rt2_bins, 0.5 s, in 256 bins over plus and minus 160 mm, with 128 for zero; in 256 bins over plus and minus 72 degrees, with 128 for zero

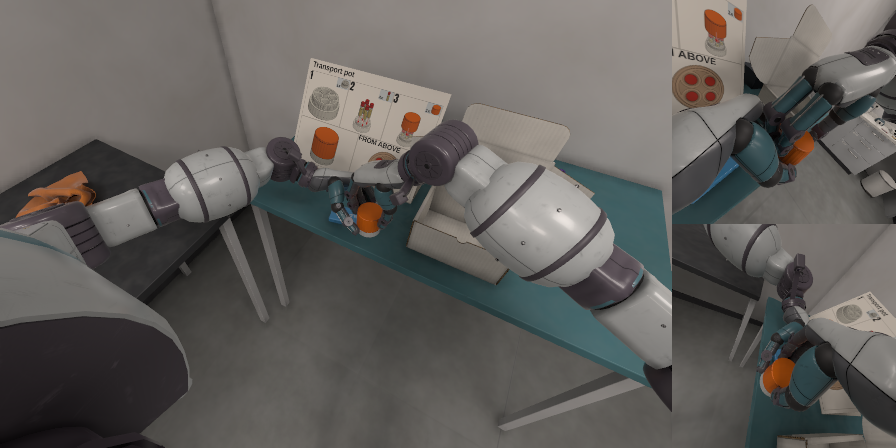R 580 200 131, -1 -1 -100, 33 94 -1, 49, tips 21 22 153, 34 91 155, 9 91 154. L 584 208 94, -44 -76 -48, -87 49 2, 31, tips 21 -22 153, 22 -93 154, 9 -55 79. Base. Head 29 50. Camera 122 37 673, 56 31 -77, 48 -88 0

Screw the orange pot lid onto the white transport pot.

0 128 128 128 128 128 67 182 128 128 128 128 128 128 128 128 128 126 129 128 129 128 168 220 128 128 128 128 128 128 128 128 128 128 128 128 128 128
